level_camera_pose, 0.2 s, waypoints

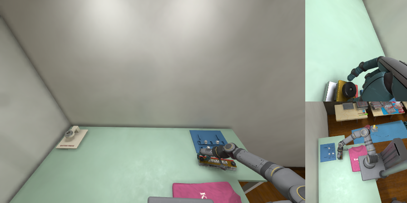R 331 732 367, 1 100 0, -78 1 62, 14, tips 3 21 105, 25 58 106, 5 38 58. Base. Camera 1576, 0 58 81, 100 0 0
R583683342501600500422501562014t500500500i500500500m500500500 B500500500

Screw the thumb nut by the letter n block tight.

R583683342501600500422501562002t499510499i502491499m500500499
